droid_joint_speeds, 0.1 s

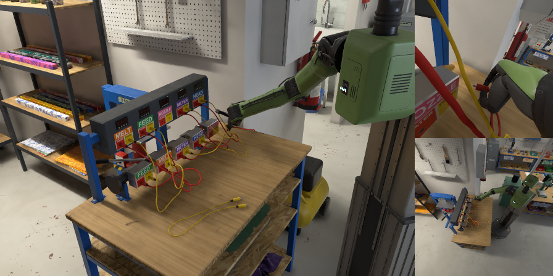R joints -9 49 68 -76 133, 279 -689 74, 15 -36 -92, -60 -77 20, 3, tips 18 34 106, 18 58 108, 6 45 63, -10 43 56. Torso joints 913. Base. Camera 718 812 855, -18 -86 -47, -97 22 -3

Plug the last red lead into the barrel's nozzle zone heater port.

[0.25, -0.08, -0.12, -0.30, 0.14, 1.00, 0.000, 0.000, 0.000, 0.000, 0.000, 0.000, 0.000, 0.000, 0.000, 0.000, 0.000, 0.000, 0.000, 0.000, 0.000, 0.00]
